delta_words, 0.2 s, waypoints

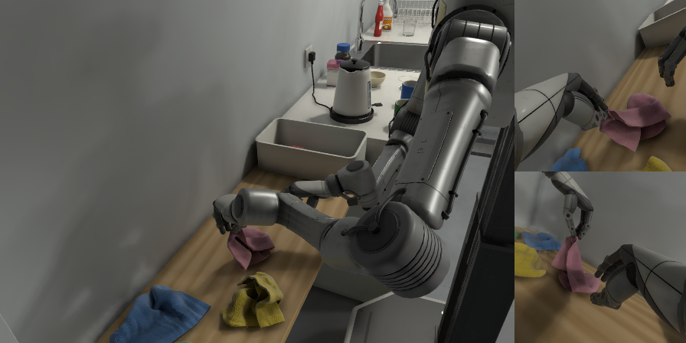R 42 732 887, -52 84 -13, -85 -50 17, 32, tips 15 27 134, 25 75 135, 7 75 135, -11 76 132. L -104 674 787, -13 97 20, 52 24 -82, 0, tips 18 -45 133, 25 -62 136, 7 -60 134, -11 -56 131. Camera 818, -3 54 84, 100 6 0

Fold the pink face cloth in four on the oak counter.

R left 8 down 10 near 11 tipnear 1 tipleft 1t500500500i500501500m500500500r500500500 L right 0t503472486i496520491m499509496r500500500
